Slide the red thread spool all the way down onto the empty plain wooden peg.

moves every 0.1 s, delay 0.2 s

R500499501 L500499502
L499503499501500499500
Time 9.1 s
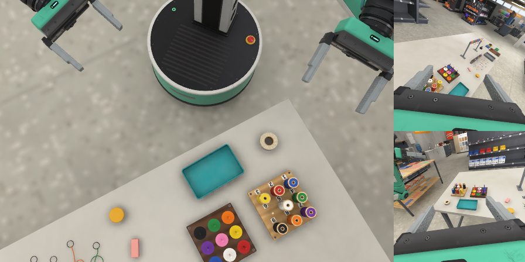C577 R451665332574526438436503424110e374714422 L565650299452532418412480543110e634712364

L499509496502500499500
L498518491504499497500
L497528486507499495490
R499499502 L496536481510499492500
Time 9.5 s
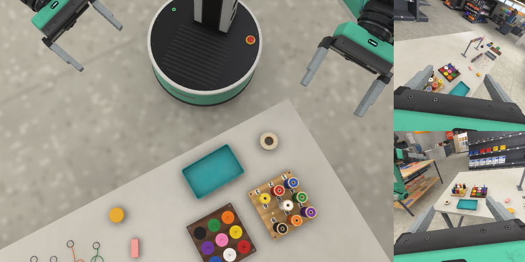C577 R451665332574526438436503424110e374714422 L564653297453535419412480543110e634712364

L496543478512499491477
L497546477513498491500
L497547477514498491475
L497548478514498490500
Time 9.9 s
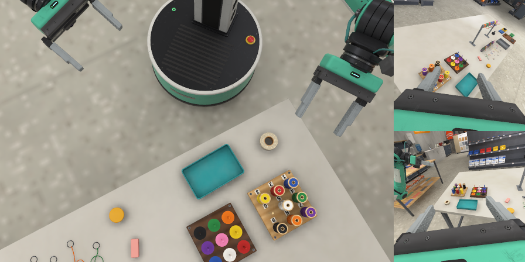C577 R451665332574526438436503424110e374714422 L563670288459552425409484539077e636710365

L497548480513498490485e499488488
L497548481513498491500e494494486
L497548481513499491500e489498483
L498548482513499491500e486502482
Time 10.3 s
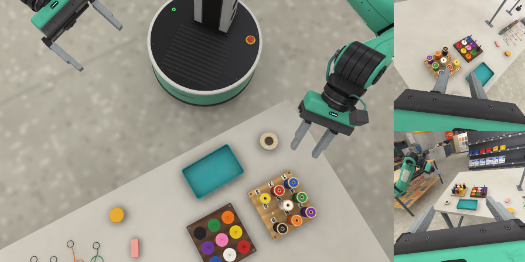C577 R451665332574526438436503424110e374714422 L561691278470571436406490533041e638704362

L498549484513498491500e482507482
L498545487512498492500e481509484
L497539490509499493500e482510487
L498529493506499495500
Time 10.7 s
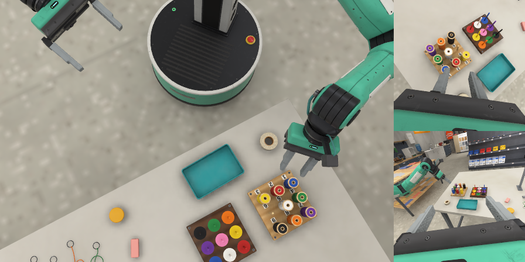C577 R451665332574526438436503424110e374714422 L560712270482586451405497530041e633705356

L498519495
L499509498
L500503501
L500499501500500500500
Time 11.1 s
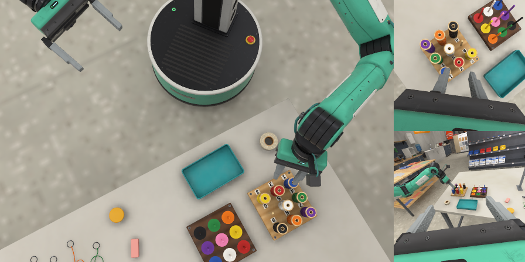C577 R451665332574526438436503424110e374714422 L559724267487590458404500529041e627709352

hold
hold
L500502498
L499507494
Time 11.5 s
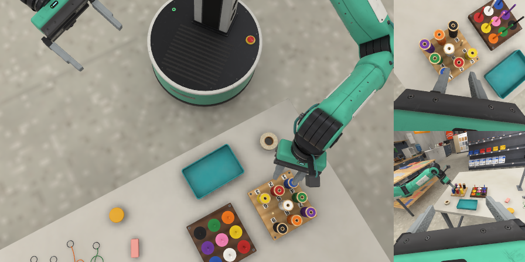C577 R451665332574526438436503424110e374714422 L559724267487590458404500529041e627709352

L498514490500501499500
L497519488
L497520489
L498517492
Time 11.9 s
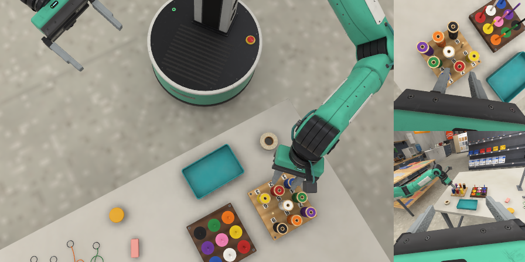C577 R451665332574526438436503424110e374714422 L559729263488590459405501530041e626710352

L498513495
L498510497
L499505498
hold
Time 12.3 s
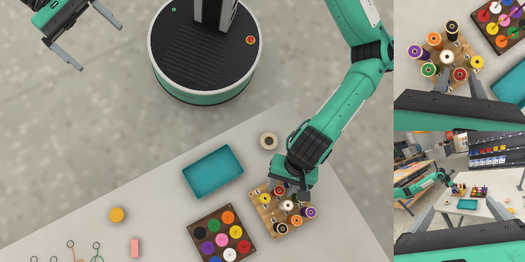C577 R451665332574526438436503424110e374714422 L558736260488590459405501530041e623713351

L500499501
L500499501500500500495
hold
L499498501500500500495
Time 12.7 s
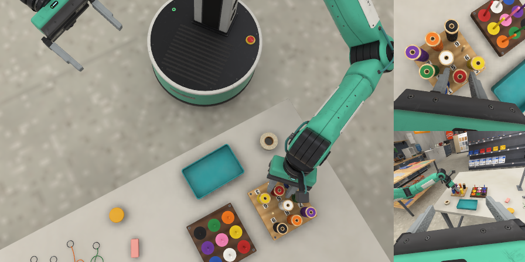C577 R451665332574526438436503424110e374714422 L557738259488590458405501530041e622713351

hold
L500498501500500500495
L500499501
L500499501499500500495
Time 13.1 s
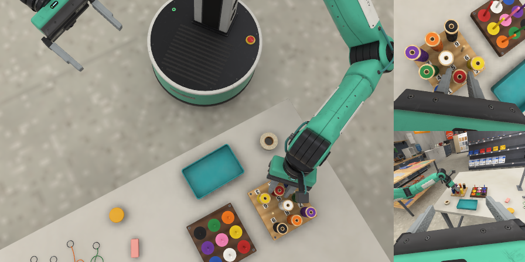C577 R451665332574526438436503424110e374714422 L557738259488590459405501530029e622713351

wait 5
L500498502
hold
hold
L500491502
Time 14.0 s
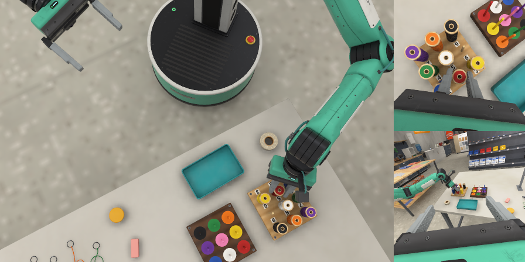C577 R451665332574526438436503424110e374714422 L557738259488590458405501530029e623713351

L500483502
L500474502
L500470502
L500469501e494493490
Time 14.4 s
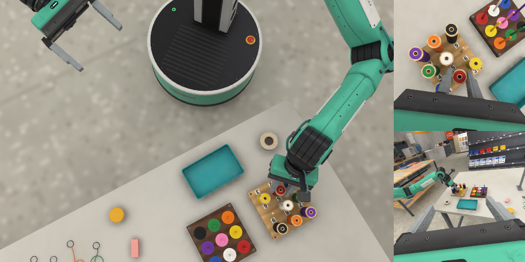C577 R451665332574526438436503424110e374714422 L557733259488590458405501530029e623712351

L499472500
L497476494
L495480486
L492488475
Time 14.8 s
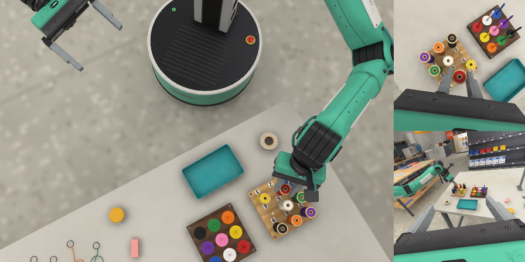C577 R451665332574526438436503424110e374714422 L557721259488590458405501530029e622709347

L490497469
L490508473
L494515482
L497516491
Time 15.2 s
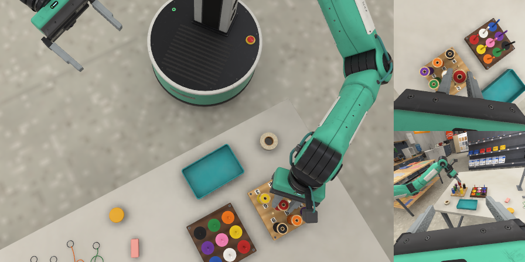C577 R451665332574526438436503424110e374714422 L554718248488590459405501530029e614707340

L499512498
L500506501
hold
hold
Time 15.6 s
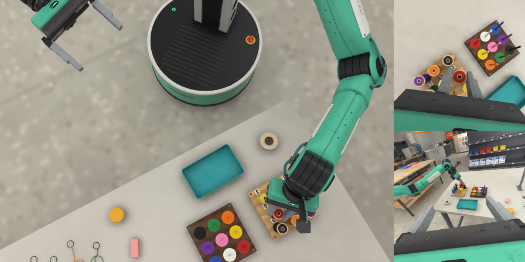C577 R451665332574526438436503424110e374714422 L553724244488590458405501530029e611708338

L499500501
L499502500
L499504501
L500505501
L500506501
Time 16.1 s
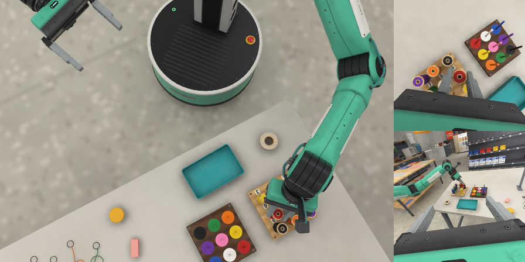C577 R451665332574526438436503424110e374714423 L552725243488590458405501530029e610709338

L500509501
L500513501
L500515501e496509503
L500515501
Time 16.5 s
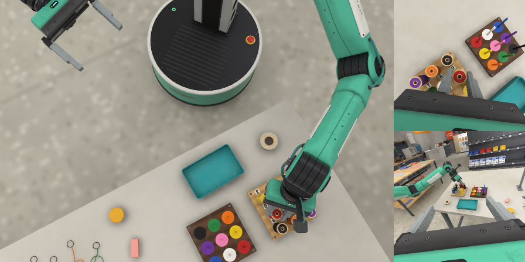C577 R451665332574526438436503424110e374714422 L552729244488590458405501530029e611710339

L500513501500499500500
L499510501
L499507501
L500504501
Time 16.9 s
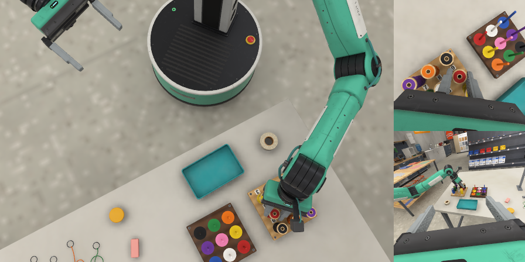C577 R451665332574526438436503424110e374714422 L552736244488590458404501530029e610713341

L500502501
hold
hold
L500500501500500500511
hold
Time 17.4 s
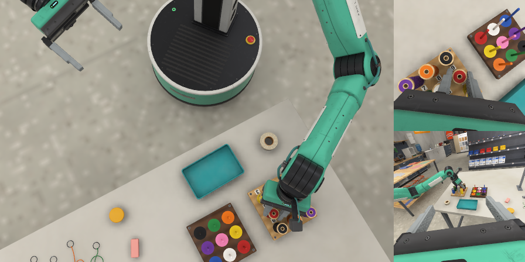C577 R451665332574526438436503424110e374714422 L552737244488590458404501529029e610713342

hold
hold
L500495503
L500490505
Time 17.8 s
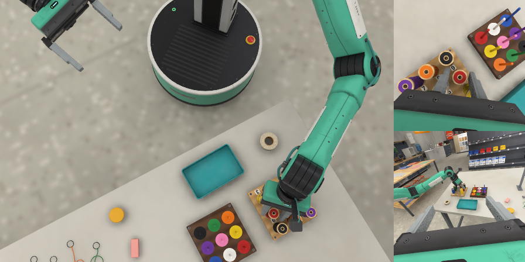C577 R451665332574526438436503424110e374714422 L553738243488590458404501529040e610713342

L501484508
L503478511
L504470514500500500516
L504464516
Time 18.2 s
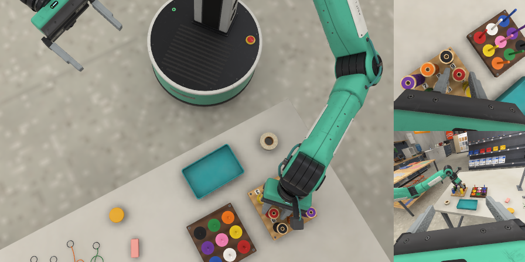C577 R451665332574526438436503424110e374714422 L553735245488590458404501529040e611713342

L504460517500501500540
L504459517500501500531e504489496
L503461515500500500532
L503465513
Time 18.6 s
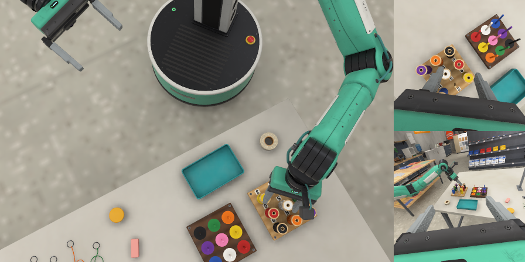C577 R451665332574526438436503424110e374714422 L555721251488590458405501530077e616708342

L502472510
L501481507
L501489504
hold
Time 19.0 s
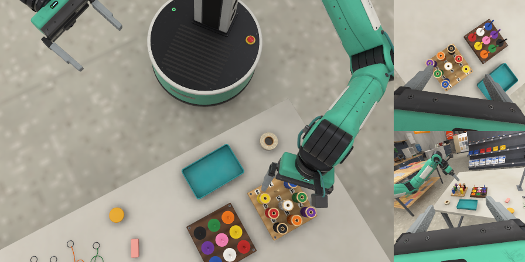C577 R451665332574526438436503424110e374714422 L556706256488590458404501530109e618703340

hold
hold
hold
hold
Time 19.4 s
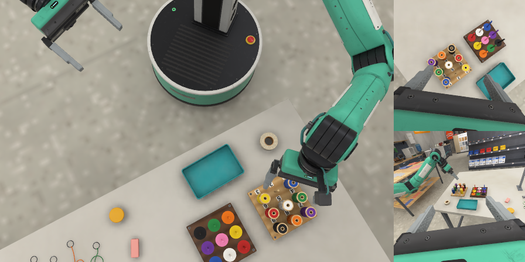C577 R451665332574526438436503424110e374714422 L556704257488590458404501530109e618702340

hold
hold
hold
hold
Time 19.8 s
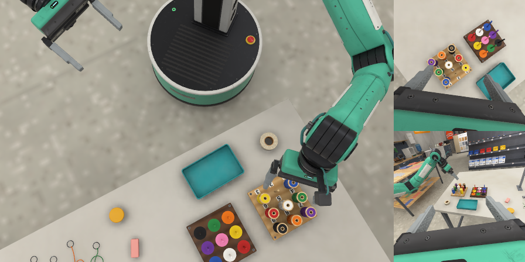C577 R451665332574526438436503424110e374714422 L556704257488590458404501530109e618702340

hold
hold
hold
hold
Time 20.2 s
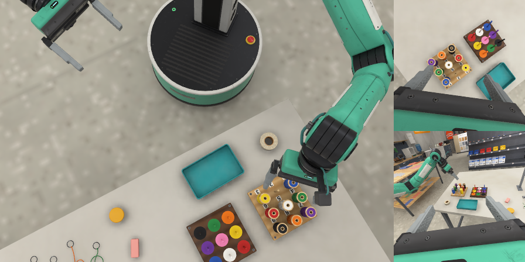C577 R451665332574526438436503424110e374714422 L556704257488590458404501530109e618702340

done
